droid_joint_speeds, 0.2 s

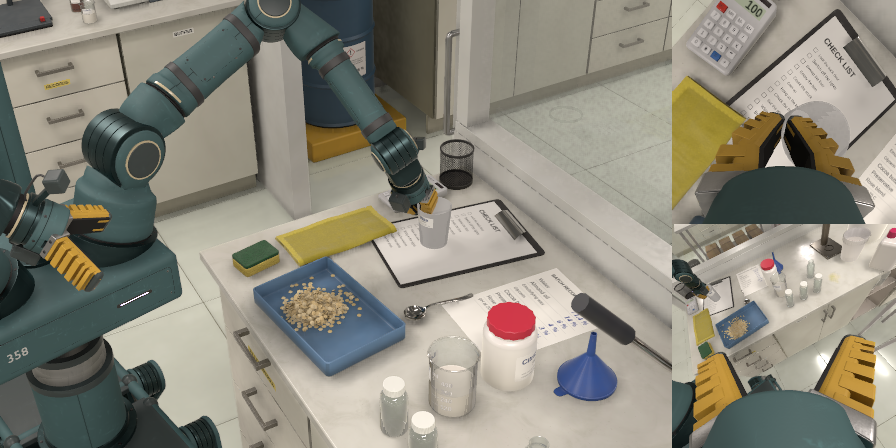R joints -24 -5 -6 138 52 21 92, 402 -22 391, 41 69 -60, 84 -54 -4, 87. L joints 97 41 51 106 -100 53 -58, 278 679 83, -10 44 -89, 94 33 5, 1. Torso joints 99. Camera 1406 -386 1127, -65 49 -57, 63 78 -4

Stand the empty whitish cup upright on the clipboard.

[0.00, 0.00, 0.00, 0.00, 0.00, -0.01, 0.00, 0.00, -0.02, 0.05, -0.04, -0.01, -0.06, -0.01, 0.04, 1.00, 0.001]
